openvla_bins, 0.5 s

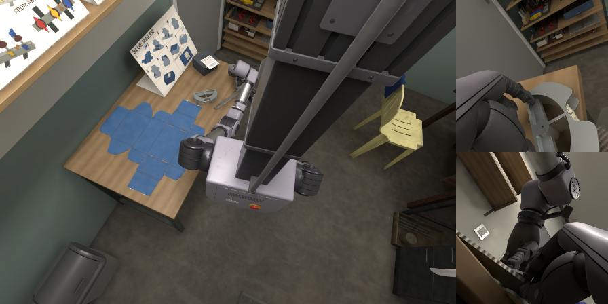R 106 -378 1408, -66 -69 32, 1 -43 -90, 0, tips 16 39 123, 21 53 125, 5 54 125, -11 54 121, -29 50 109. L 52 -449 1415, -10 41 91, 11 91 -40, 54, tips 16 -2 125, 25 -99 126, 5 -43 74, -11 -40 66, -27 -37 60. Base. Camera 1940, 10 -42 -90

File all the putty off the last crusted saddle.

113 140 120 128 128 128 0 128 128 128 128 128 128 128 128 128 128 128 128 128 128 128 128 128 128 128 128 128 216 128 128 128 128 128 128 128 128 128 128 128 128 128 128 128 128 128 128
